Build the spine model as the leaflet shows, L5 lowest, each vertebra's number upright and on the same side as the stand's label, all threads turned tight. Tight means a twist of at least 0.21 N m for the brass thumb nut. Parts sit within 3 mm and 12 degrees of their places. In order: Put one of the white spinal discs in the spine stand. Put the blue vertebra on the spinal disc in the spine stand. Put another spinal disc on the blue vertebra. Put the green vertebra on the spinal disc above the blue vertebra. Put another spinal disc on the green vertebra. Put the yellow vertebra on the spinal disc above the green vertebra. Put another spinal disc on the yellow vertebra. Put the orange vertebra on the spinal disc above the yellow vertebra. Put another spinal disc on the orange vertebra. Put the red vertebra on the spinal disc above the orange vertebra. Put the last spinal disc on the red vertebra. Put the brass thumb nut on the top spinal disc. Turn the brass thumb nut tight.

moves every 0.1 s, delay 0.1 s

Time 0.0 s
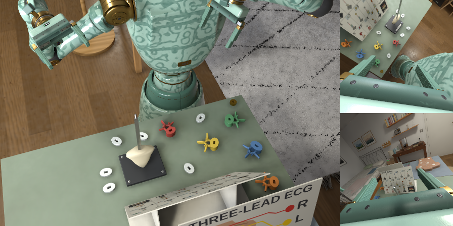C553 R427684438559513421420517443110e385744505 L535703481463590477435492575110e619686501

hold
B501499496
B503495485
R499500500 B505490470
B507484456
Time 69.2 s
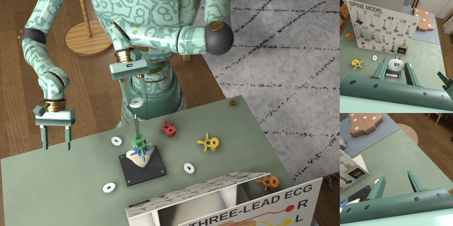C553 R408754404497577436400500505061e375723502 L472721423520574436405500470044e531671441

L500504475499499500500
L499505485
L499503493
L500502497
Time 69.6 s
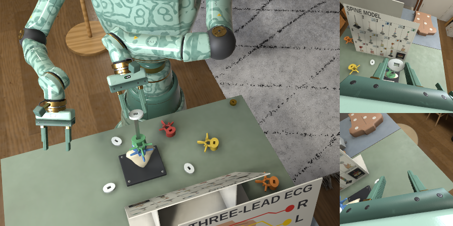C553 R408754404497577436400500505061e375723502 L472722414521574436405500468044e532676442

L500501498
L500500499
hold
hold
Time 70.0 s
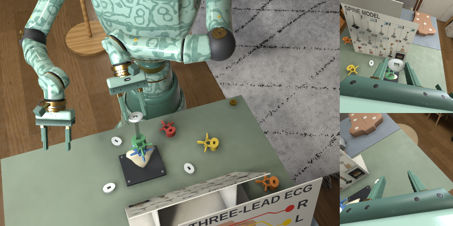C553 R408754404497577436400500505061e375723502 L472723413521574436405500469044e532676442

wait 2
L500500504
L499501508
L499502511
L499502512
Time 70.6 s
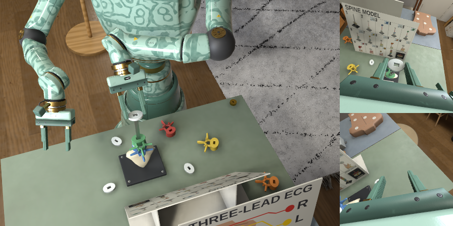C553 R408754404497577436400500505061e375723502 L472723416521573435405500469044e531675442

L499502510
L499502508e498502500
L499504505
L500505503
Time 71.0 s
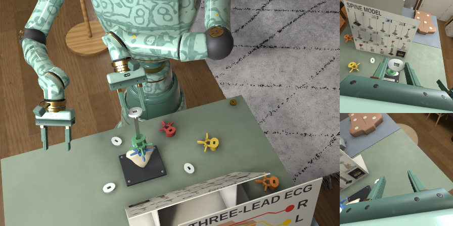C553 R408754404497577436400500505061e375723502 L471724419521574436405500469044e530676442

L500506501
L500507500
L500508500
L500510501
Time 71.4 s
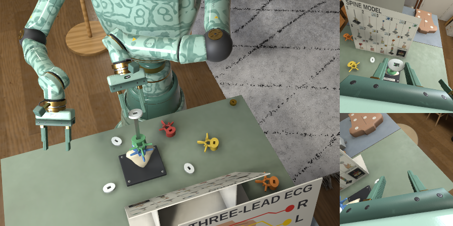C553 R408754404497577436400500505061e375723502 L471727419521574436405500468044e530677442

L500510501
L500510500
L500513501
L500518501
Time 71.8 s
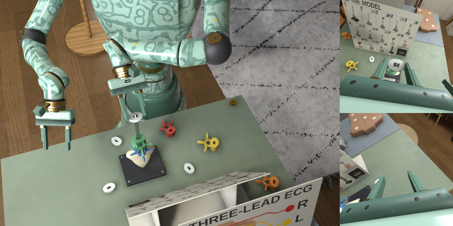C553 R408754404497577436400500505061e375723502 L471733419521574436405500468044e530682442

L500528501500501500500
L500537501
L500537501
L500532501
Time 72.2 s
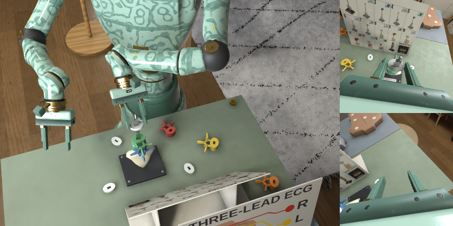C553 R408754404497577436400500505061e375723502 L471746419521573436405500469044e529691444

L501529501
L501526501
L500520501
L500514501
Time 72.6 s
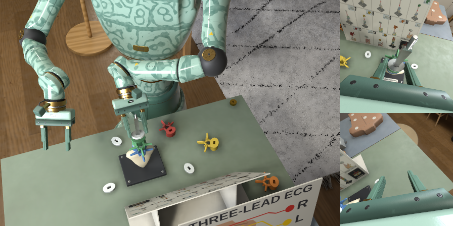C553 R408754404497577436400500505061e375723502 L471756419521574436405500469044e529697446

L500509501
L500505501
L500503501
hold
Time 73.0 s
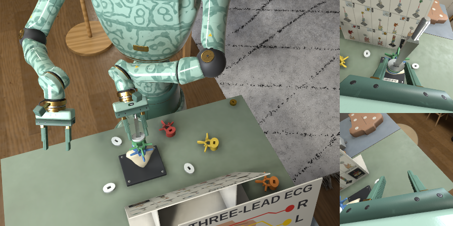C553 R408753404497577436400500505061e375723502 L471759419521573435405500469044e529699447

hold
L500503501501500501516
hold
hold
hold
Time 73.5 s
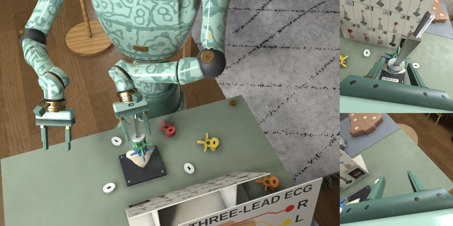C553 R408754404497577436400500505061e375724502 L471760419521574436405500469061e529699447

L500495504500500500500
L498489511
L502485521500501500500
L511484531500503500500
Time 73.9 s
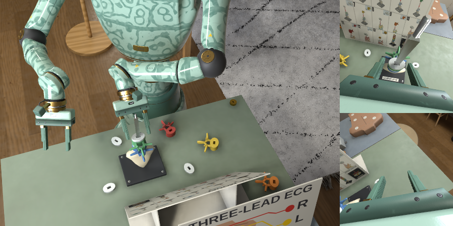C553 R408754404497577436400500505061e375723502 L471757422521574436405500469060e529698446

L525490533500511500500e531499499
L537501528500523499500
L543511522501531499500
L543515516501536499500
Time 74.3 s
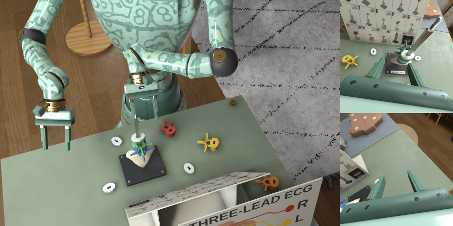C553 R407754404497577436400500505061e375723502 L482755434505574432400500492061e549698447

L540516512501538499509
L538516510501539499500
L538517508502539499500e577474542
L539518507502539500500e573482555
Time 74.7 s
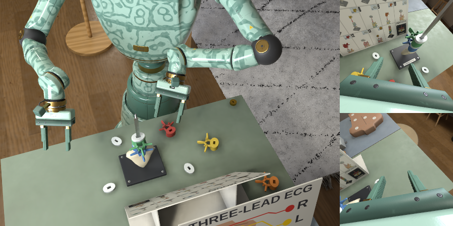C553 R408754404497577436400500505061e375723502 L498761439470574440411500545070e581687459

L540518506501539500500e558481553
L540517504501540500500e536474536
L534514501501533500500
L523509499500521500500
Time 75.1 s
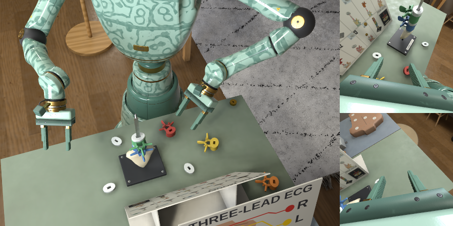C553 R408753404497577436400500505061e375723502 L512768441445574462443500582070e597681473

L514506499500513500500
L509504499500510500500
L508504498500509501500
L509505499500509500500
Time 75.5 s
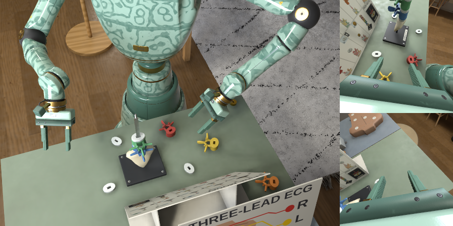C553 R408754404497577436400500505061e375723502 L520771441437574476464500593070e598676473

L510505501501509499500e500500500
L509505501501509499500
L514509501501513499500
L525517499500524499500e502520506
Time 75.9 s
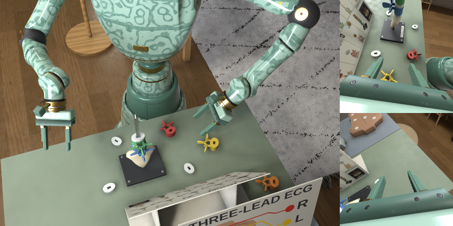C553 R408754404497577436400500505061e375723502 L524773441434574486479500598070e598677474

L533525499500531500500e496527500
L533532500501526500500e490528494
L523532499501517500500
L513529500500508499500
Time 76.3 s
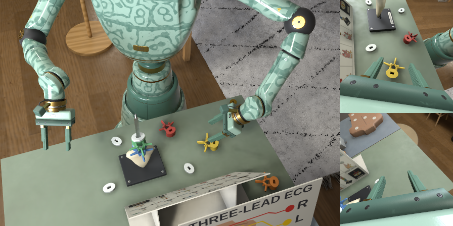C553 R408754404497577436400500505061e375723502 L536784440434574511515500599070e595688472

L506522500
L502514501
L500508500500500500500
L500504500
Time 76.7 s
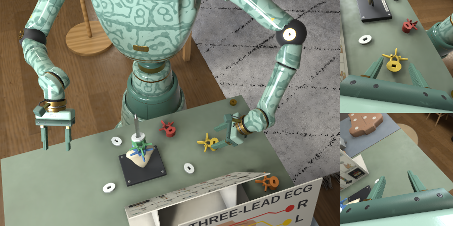C553 R408754404497577436400500505061e375723502 L539793440434574513520500598070e592693471

L500502500
L500501500
hold
hold
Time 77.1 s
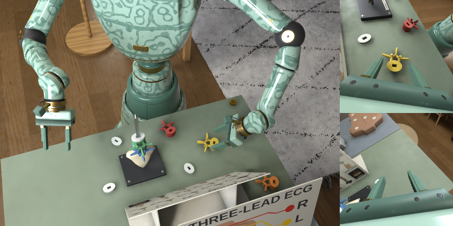C553 R408754404497577436400500505061e375723502 L539794440434574514520500598070e591694471

L500503499500499500500
L499508499500497500500
L499512499
L499514500499498500500
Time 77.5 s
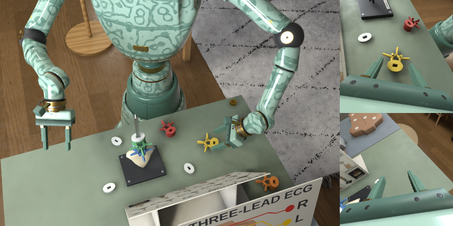C553 R408754404497577436400500505061e375723502 L539795439434574512518500598070e591695470

L500514500
L500511500500499500490
L500506500
L500503501
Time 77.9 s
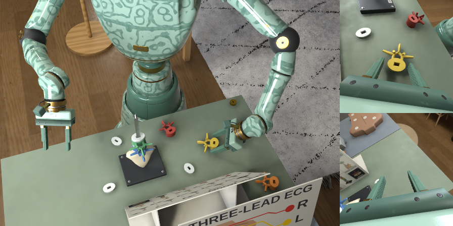C553 R408754404497577436400500505061e375723502 L538801439434574511516500599060e588700470

L500501500
hold
hold
L500500500500500499460
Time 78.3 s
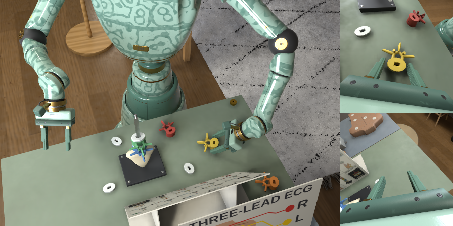C553 R408754404497577436400500505061e375723502 L538802439434574511516500599060e588700470

L500500500500500500460
L500499501500500500460
L500499501500500500490
L500498500499500500490
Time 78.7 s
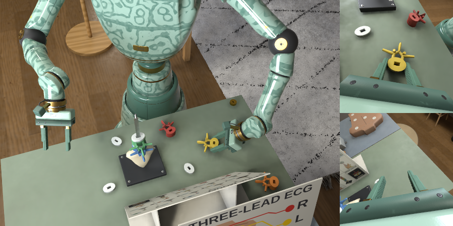C553 R408754404497577436400500505061e375723502 L538802439434574511516500599045e588700470

L500494500500500500490
L500488501
L500484501
L500484501
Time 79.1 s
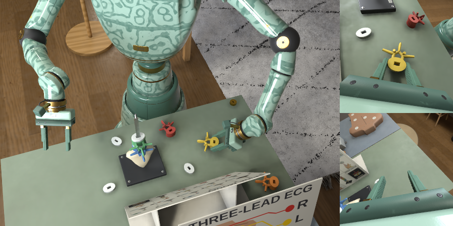C553 R408754404497577436400500505061e375723502 L538799439434575511516500599045e590697471

L500489500
hold
hold
hold
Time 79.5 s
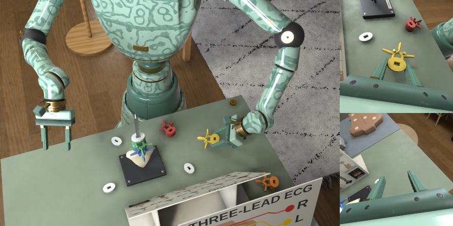C553 R408754404497577436400500505061e375723502 L538795439434574511516500599045e591695471

L498490500
L495478498501500500500e505483498
L489466495508499499500
L482459493517497497500e495478486
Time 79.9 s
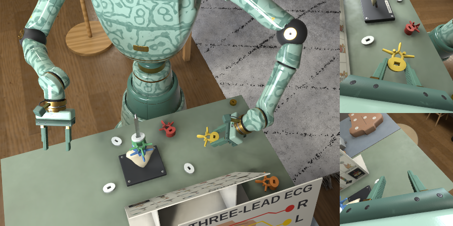C553 R408754404497577436400500505061e375723502 L536787438434574513515496599045e593689470

L478459492527494490500e487481481
L478462492532491482500e477484473
L479466491529488474500e473483471
L480468491523486468500e470479471
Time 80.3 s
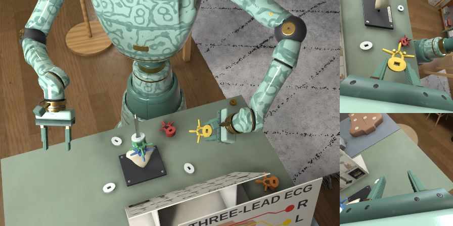C553 R408754404497577436400500505061e375723502 L528773435446577535502460592045e588683463

L479470491514484464500e471476475
L479470490505482463500e471475478
L478471489497479465500e474474483
L478471489490476468500
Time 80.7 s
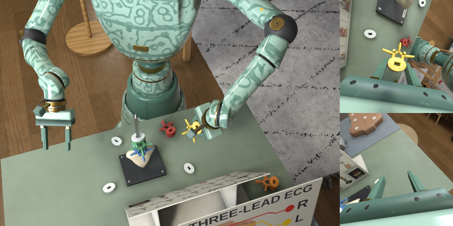C553 R408754404497577436400500505061e376723502 L519759431483591537452460578045e574671452

L477472489484474472500
L477472489481474476500
L477472489477473481500
L476472488474472485500
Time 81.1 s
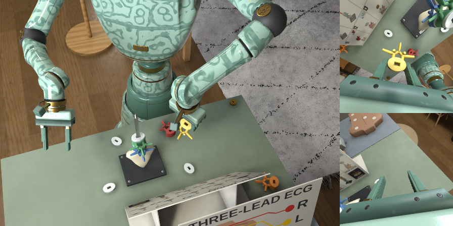C553 R408754404497577436400500505061e376723502 L510748426509599510418502557045e562658447

L476473489472471491500
L475473489470472496500
L474474489468473501500
L473474489467473504500
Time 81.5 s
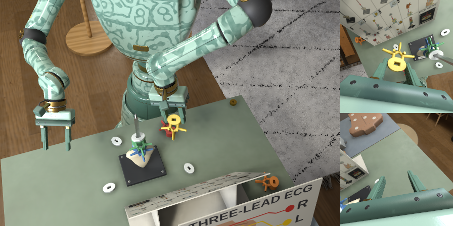C553 R408754404497577436400500505061e376723502 L501738422520595478405524520045e552650446

L470473488467475509500
L467472487468478513500
L465474488474483513500
L464476490482488510500e462491504
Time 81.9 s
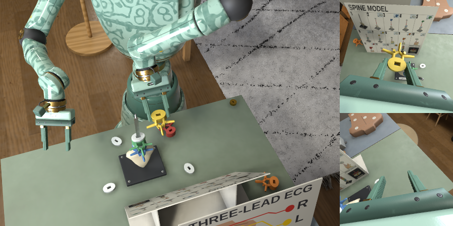C553 R408754404497577436400500505061e376723502 L486726416521579442404507474045e535644446

L468483492490494505500e467491505
L474490495496498502500
L484496498
L492499499
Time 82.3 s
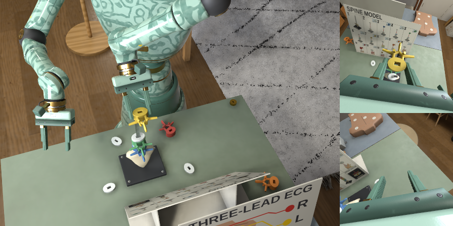C553 R407754404497577436400500505061e376723502 L475721414521574436405500468045e526642448

L496500500
L497500500
hold
hold
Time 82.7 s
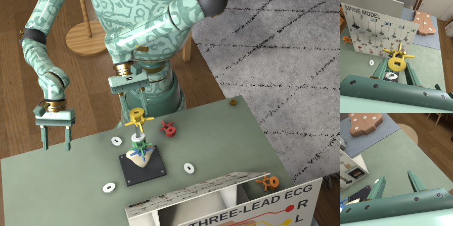C553 R408754404497577436400500505061e375723502 L473722413521574436405500468045e523642448

L500499501
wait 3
L499500504
L498501509
L497502512
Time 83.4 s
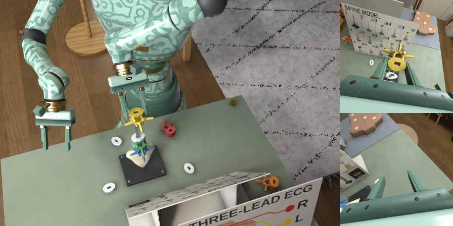C553 R408754404497577436400500505061e375723502 L473722414521574436405500468045e523642448

L497502512
L498502510
L498502507
L499503504
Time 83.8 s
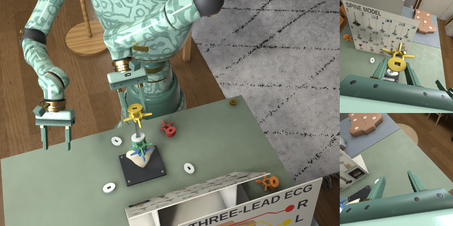C553 R408754404497577436400500505061e375723502 L472723418521574436405500469045e521642448

L499504502
L500506501
L500507500
L500508500
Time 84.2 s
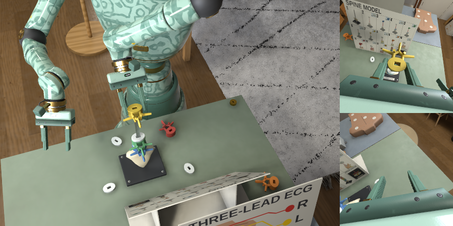C553 R408754404497577436400500505061e375723502 L472725419521574436405500468045e520643448

L500510501
L500510501
L500510501
L501512501
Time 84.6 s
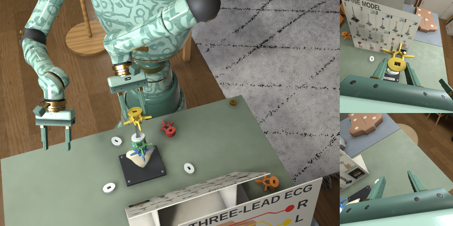C553 R408754404497577436400500505061e375723502 L472729419521574436405500468045e519646447

L501516501
L500525501
L500534501
L500534501
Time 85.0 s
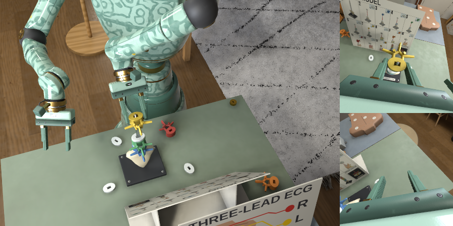C553 R408754404497577436400500505061e375723502 L472736419521574436405500468045e517652446

L500530501
L500526501
L500524501
L500518501
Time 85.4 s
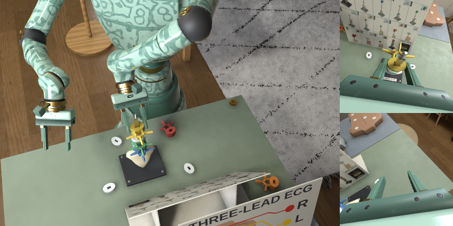C553 R408754404497577436400500505061e375723502 L472751419521574436405500468045e514664445

L500512501
L500507501
L500505501
hold
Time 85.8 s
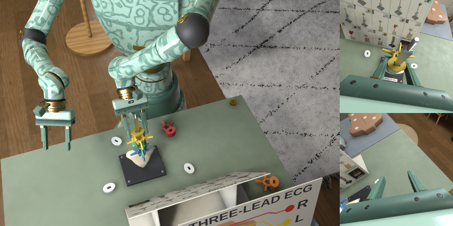C553 R408754404497577436400500505061e376723502 L472756419521574436405500468045e513667445

hold
L500502501
L500503501
hold
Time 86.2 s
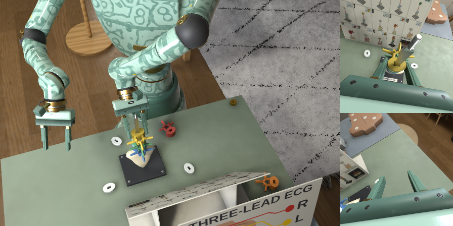C553 R408753404497577436400500505061e375723502 L472756419521574436405500468045e513667445

hold
L500503501500500500516
hold
hold
hold
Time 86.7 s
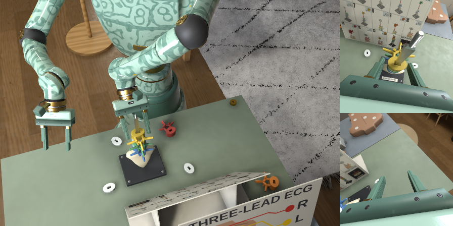C553 R408754404497577436400500505061e375723502 L472757419522574436405500468061e513668445

L499496504
L498491511
L499490522501501500500
L504496534503502500500
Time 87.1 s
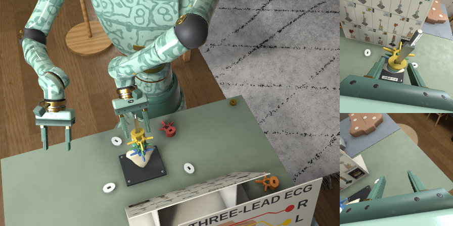C553 R408754404497577436400500505061e375723502 L471755422521574436405500468061e512665445

L512509536508507499500e507497498
L521523530515514499500
L528532520520519500500
L530534511521523503500
